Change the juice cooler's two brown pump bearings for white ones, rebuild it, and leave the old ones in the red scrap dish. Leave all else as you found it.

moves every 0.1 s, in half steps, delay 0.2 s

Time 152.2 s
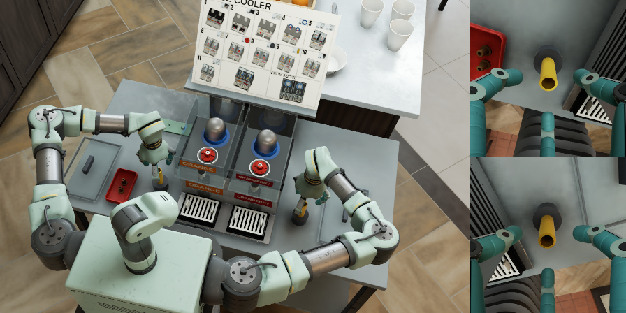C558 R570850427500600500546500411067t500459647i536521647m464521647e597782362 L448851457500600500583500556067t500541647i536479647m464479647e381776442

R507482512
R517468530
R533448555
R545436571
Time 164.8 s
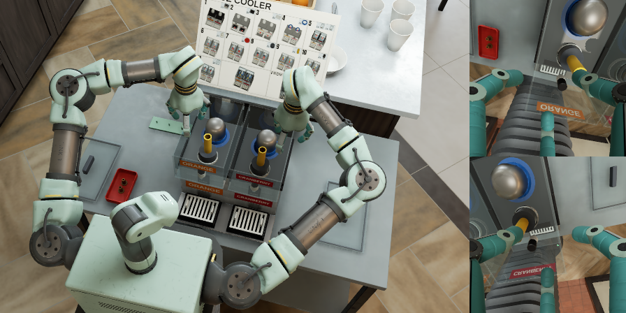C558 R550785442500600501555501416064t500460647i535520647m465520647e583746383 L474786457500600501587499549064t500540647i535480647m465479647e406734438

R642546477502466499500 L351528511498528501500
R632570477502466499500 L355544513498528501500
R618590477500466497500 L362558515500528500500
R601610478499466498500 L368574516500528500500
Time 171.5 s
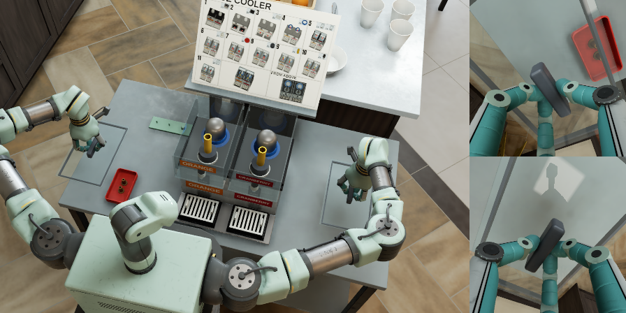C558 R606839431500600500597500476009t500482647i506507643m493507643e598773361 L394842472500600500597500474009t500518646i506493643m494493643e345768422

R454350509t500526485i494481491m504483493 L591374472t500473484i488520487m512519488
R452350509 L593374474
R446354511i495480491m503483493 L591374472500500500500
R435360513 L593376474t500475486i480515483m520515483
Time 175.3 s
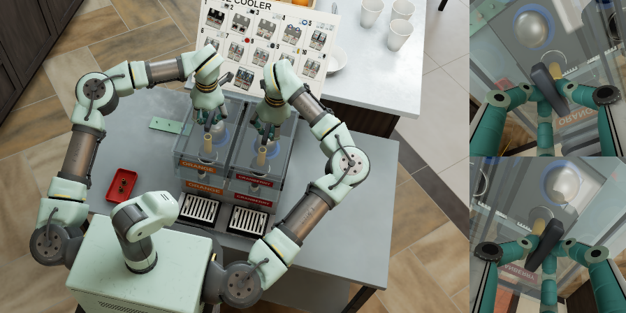C558 R535790450498600500597502476010t500481646i507507643m492507643e574746393 L491790462502600500597498474009t500518646i506492643m494492643e423736437

R498512497 L496512495
R498510497 L496510495
R498508497 L495510496
R496508498 L496510498
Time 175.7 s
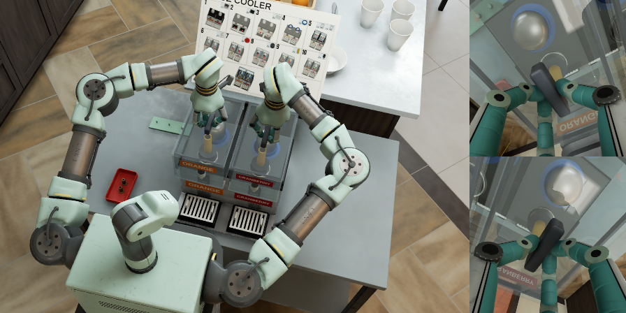C558 R535793450498600499597502476010t500481646i507507643m492507643e575748393 L491793462502600499597498474009t500518646i506492643m494492643e423738438

R496506498
L498502497
L498498497
hold
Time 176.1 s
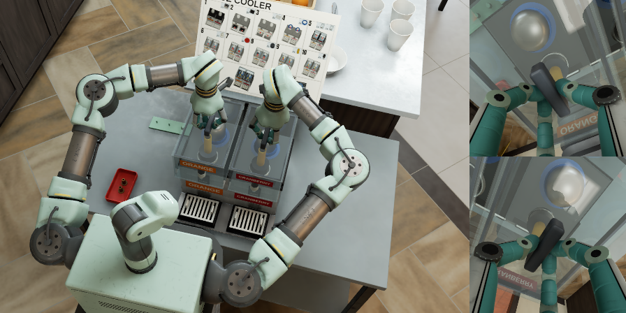C558 R535795450498600499597502476010t500481646i507507643m492507643e575750393 L491795462502600499597498474009t500518646i506492643m494492643e423739438

R498496497
hold
R498498497t500523487i494487494m505489495 L498500497t500481491i485512489m514512489
R498496497t500508496i498495498m501496498 L498498497t500493498i495504497m505504497
Rt500499500i501500500m499500500 Lt500501500i501500500m499500500
R498494497t500498500i502501500m498501500 L498496497t500502500i502499500m498499500
R498490497t500497500i503501500m497501500 L498492497t500503499i502499500m497499500
R496480498t500497499i504501500m496502500 L498482497t500504499i503499500m497499500
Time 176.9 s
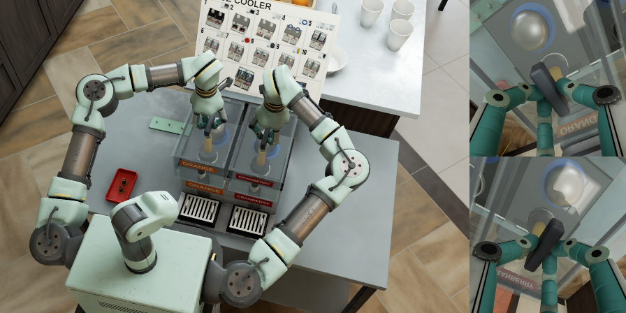C558 R535795450498600500597502476013t500479647i507508644m492508643e575750393 L491795462502600499597498474012t500520647i507491643m493491643e423739438

R496466498t500488499i517507501m485507502 L496466498t500512500i517493502m483493502
R498448494t500481500i524511502m478511503 L494448495t500519500i528488502m473489502
R500430487t500477501i528514503m473513503 L488430491t500524501i530487503m471487503
R514416465t500485501m480510502 L468416477t500515500i520491501
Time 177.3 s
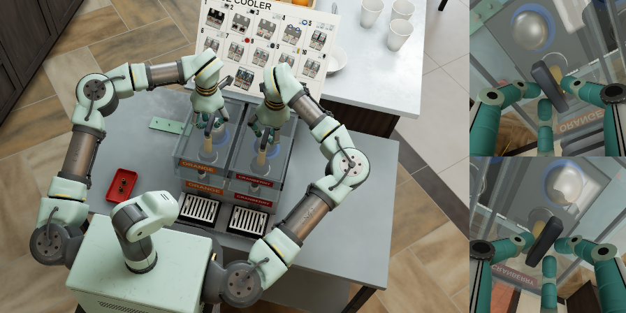C558 R535792450498600499597502476031t500470646i517512644m483512644e575748393 L491793462502600500597498474031t500529646i516487645m484487644e423738438

R529410439t500493500 L441410461t500508500
R546424408 L410424442m496498500
R557444385i502501500 L389446428
R565466372 L378466419
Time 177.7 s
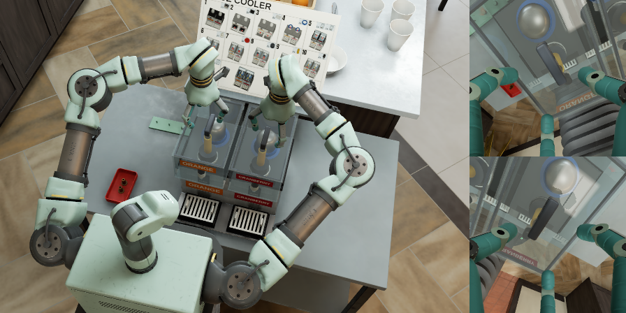C558 R538780445498600500597502476077t500452647i540523647m460523647e575741390 L486781459502600500597498474078t500548647i541476646m460476647e420731435

R568476367m499500500 L372478415m499500500
R569482369 L374482417
R566484374 L376484420
R553486391 L394486431
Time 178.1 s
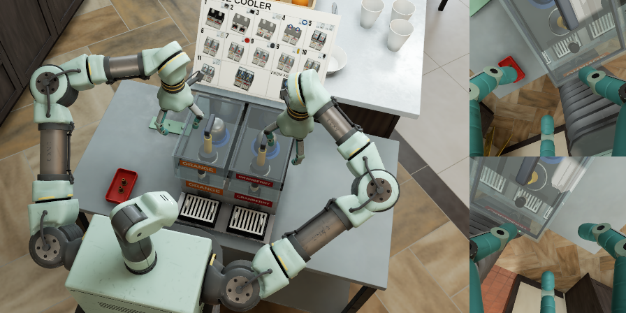C558 R548775426498600500597502477079t500452647i541524647m459524647e586738374 L468775447503600500597498474080t500548646i541476646m459476647e401726433

R542488412 L414488444
R525492444 L445492463
hold
hold
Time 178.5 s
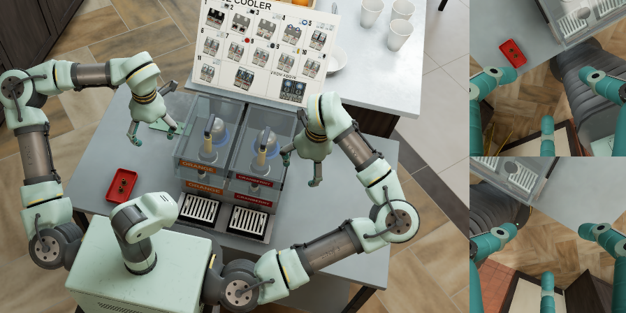C558 R556773410498600500597502477079t500452647i541524647m459524647e594740357 L453773437503600500597498474080t500548646i541476646m459476647e383725430

hold
hold
hold
hold
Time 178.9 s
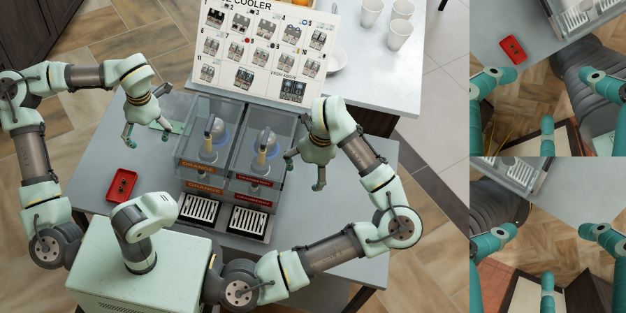C558 R558773408498600499597502477079t500452647i541524647m459524647e595740354 L451773436502600500597498474080t500548646i541476646m459476647e380725429

hold
R496496498
hold
hold
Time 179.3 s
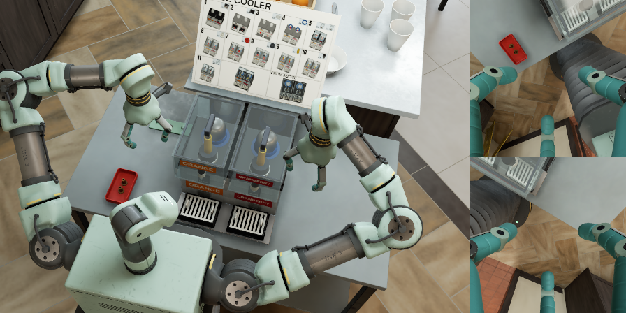C558 R558773408498600499597502476079t500452647i541524647m459524647e595740354 L451773436502600500597498474080t500548646i541476646m459476647e380725429

R496496498
hold
hold
hold
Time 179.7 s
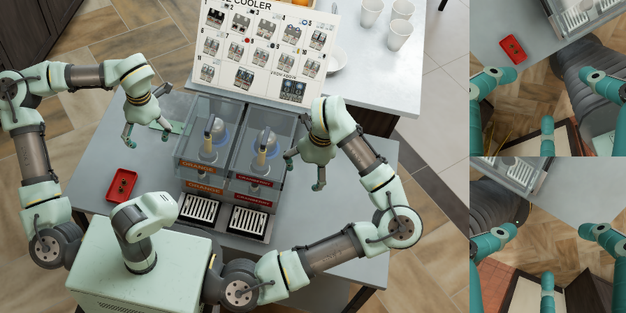C558 R558773408498600499597502476079t500452647i541524647m459524647e595740354 L451773436502600499597498474080t500548646i541476646m459476647e380725429

hold
hold
hold
hold
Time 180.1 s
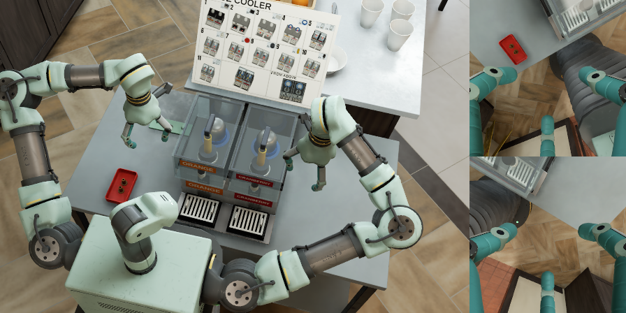C558 R558772408498600499597502476079t500452647i541524647m459524647e595740354 L451773436502600499597498474080t500548646i541476646m459476647e380725429

done
